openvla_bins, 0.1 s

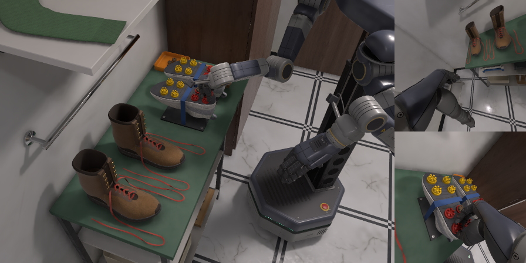R 32 -135 1401, -2 65 76, -28 -73 62, 11, tips 5 33 123, 24 57 125, 5 62 125, -10 43 56, -22 42 51. L 289 102 987, -1 65 76, 97 -17 16, 96, tips 15 12 123, 21 -106 124, 4 -106 125, -13 -107 122, -28 -104 102. Base. Camera 1144, 1 -65 -76

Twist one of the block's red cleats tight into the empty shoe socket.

128 128 128 128 128 128 0 120 117 130 129 132 130 128 134 130 128 128 128 128 128 128 128 128 128 128 128 128 255 128 128 128 128 128 128 128 128 128 128 128 128 128 128 128 128 128 128
